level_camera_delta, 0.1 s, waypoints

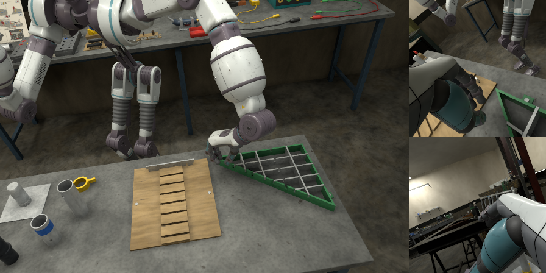R -747 403 798, 62 41 -67, -55 -38 -74, 119, tips 21 -14 152, 30 130 154, 6 130 155. L -2 811 750, -5 100 1, 91 5 -41, 12, tips 21 -42 153, 33 -74 154, 10 -74 154. Base. Camera 890, -6 68 73, 100 8 0

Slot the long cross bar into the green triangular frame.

R500500500500500500500t500500500 L456496494502528501499t500500500i500500500m500501500 B500500500
